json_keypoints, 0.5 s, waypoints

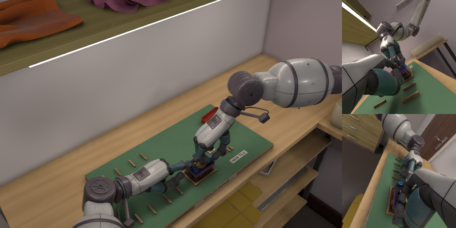R 590 -35 64, 0 0 -100, 25 97 0, 0, tips 26 44 132, 27 72 135, 9 56 78. L 624 91 24, -1 -61 -79, 0 79 -61, 0, tips 44 -96 117, 41 -136 149, 7 -50 80. Base. Camera 135 471 799, 61 -48 -63, -64 -77 -3
{"right": {"points": [589.7, -35.2, 184.2, 587.0, -45.0, 64.2, 592.1, -25.6, 64.2], "thumb": [26.2, 44.4, 132.2], "index": [26.9, 71.7, 135.4], "middle": [8.9, 56.2, 78.2]}, "left": {"points": [624.7, 164.4, 118.8, 623.6, 99.0, 17.7, 623.6, 83.1, 29.9], "thumb": [44.0, -95.8, 117.4], "index": [40.6, -135.7, 149.2], "middle": [7.4, -50.3, 80.1]}, "base": [0.0, 0.0, 0.000]}

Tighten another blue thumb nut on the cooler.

{"right": {"points": [589.4, -35.9, 183.1, 584.3, -45.2, 63.1, 593.6, -27.4, 63.0], "thumb": [28.2, 59.1, 124.8], "index": [29.9, 56.9, 126.1]}, "left": {"points": [622.9, 160.0, 111.1, 622.5, 99.7, 6.9, 622.4, 83.3, 18.3], "thumb": [44.0, -95.7, 117.4], "index": [39.0, -113.4, 155.5], "middle": [7.4, -50.3, 80.0]}, "base": [-0.2, 0.0, 0.000]}
